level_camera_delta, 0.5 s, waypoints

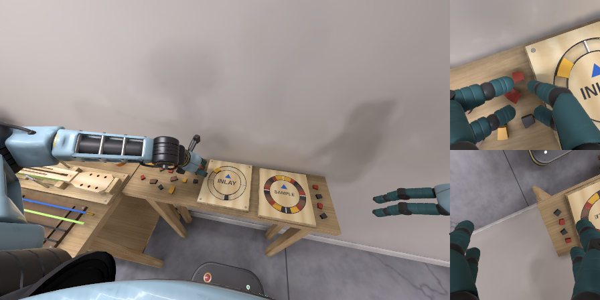R 408 340 95, 0 100 0, -82 0 57, 112, tips 19 -66 131, 19 66 131, -19 66 131, -19 -66 131. L -101 490 355, 25 87 43, 86 0 -51, 13, tips 4 10 136, 19 -19 114, -19 -18 114, -19 18 114. Base. Camera 548, 0 75 67, 100 0 0

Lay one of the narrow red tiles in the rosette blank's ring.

R500500500t500500500i500500500m500500500r500500500 L500500500500500500599t515555495i500454517m500454517r500547517 B500500500
